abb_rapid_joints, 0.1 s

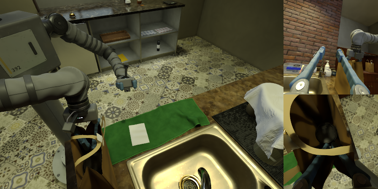R joints 103 21 -108 92 -124 104 84, 580 -115 180, 17 -23 -96, -73 -68 3, 6. L joints 22 45 -43 102 -134 -41 26, 582 144 280, 57 -61 55, -73 -68 0, 40. Camera 889 -241 684, -38 62 -69, 86 51 -2
T_ROB_R: MoveAbsJ [103.5,21.1,-108.1,92.0,-124.4,103.6,84.1], vmax, fine, tool0;
T_ROB_R: g_MoveTo 6.3;
T_ROB_L: MoveAbsJ [22.2,44.7,-42.7,102.3,-134.4,-41.4,26.0], vmax, fine, tool0;
T_ROB_L: g_MoveTo 40.3;

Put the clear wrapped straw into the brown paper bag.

T_ROB_R: MoveAbsJ [103.4,21.3,-107.9,91.8,-124.0,103.6,83.7], vmax, fine, tool0;
T_ROB_R: g_MoveTo 18.3;
